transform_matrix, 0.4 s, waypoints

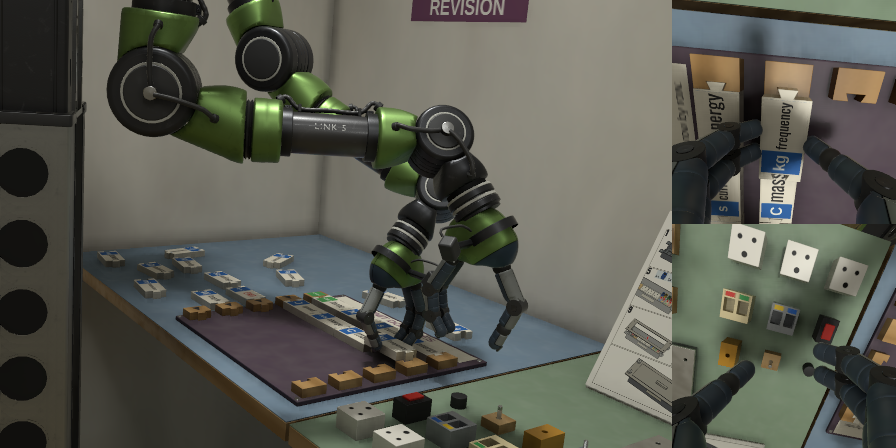R 430 -312 133, -1 1 -100, -68 73 1, 52, tips 0 -35 146, 12 34 147, -12 34 147. L 407 -68 33, 0 0 -100, -93 -38 0, 35, tips 0 25 145, 12 -27 146, -12 -27 146. Base. Camera 35 -1212 449, 23 95 -20, 97 -22 7
right matrix: -0.730 -0.684 -0.007 0.430 -0.684 0.730 0.005 -0.312 0.001 0.008 -1.000 0.133; gripper: 0.052; thumb: 0.000 -0.035 0.146; index: 0.012 0.034 0.147; middle: -0.012 0.034 0.147
left matrix: 0.376 -0.927 -0.005 0.407 -0.927 -0.376 0.001 -0.068 -0.003 0.004 -1.000 0.033; gripper: 0.035; thumb: 0.000 0.025 0.145; index: 0.012 -0.027 0.146; middle: -0.012 -0.027 0.146
base: 0.000 0.000 0.000

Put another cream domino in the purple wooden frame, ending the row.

right matrix: -0.726 -0.688 -0.006 0.430 -0.688 0.726 0.004 -0.312 0.001 0.007 -1.000 0.134
left matrix: 0.384 -0.923 -0.003 0.407 -0.923 -0.384 0.000 -0.068 -0.001 0.003 -1.000 0.020; gripper: 0.021; thumb: 0.000 0.025 0.144; index: 0.012 -0.026 0.146; middle: -0.012 -0.025 0.146
